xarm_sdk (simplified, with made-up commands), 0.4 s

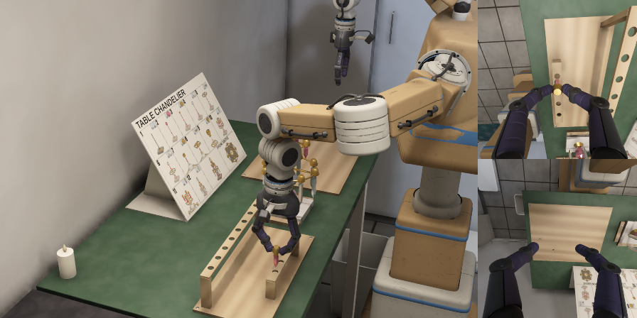R 340 -248 264, 0 0 -100, -1 100 0, 60, tips 0 -39 146, 0 38 147. L 298 470 117, 1 0 -100, 100 0 1, 12, tips 0 15 146, 0 -14 146. Base. Camera -62 1595 934, 33 -83 -45, -93 -37 0
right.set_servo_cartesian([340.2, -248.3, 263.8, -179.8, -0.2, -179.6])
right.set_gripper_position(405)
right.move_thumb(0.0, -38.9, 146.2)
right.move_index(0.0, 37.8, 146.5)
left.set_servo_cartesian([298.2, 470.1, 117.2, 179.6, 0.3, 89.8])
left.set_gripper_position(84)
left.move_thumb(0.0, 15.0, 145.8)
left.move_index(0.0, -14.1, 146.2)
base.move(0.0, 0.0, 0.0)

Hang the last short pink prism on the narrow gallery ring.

right.set_servo_cartesian([340.4, -248.3, 263.8, -179.8, -0.2, -179.6])
right.set_gripper_position(410)
right.move_thumb(0.0, -39.7, 146.2)
right.move_index(0.0, 38.2, 146.5)
left.set_servo_cartesian([311.3, 419.1, 177.9, 180.0, 0.2, 89.9])
left.set_gripper_position(0)
left.move_thumb(0.0, -4.5, 136.4)
left.move_index(0.0, 14.9, 131.1)
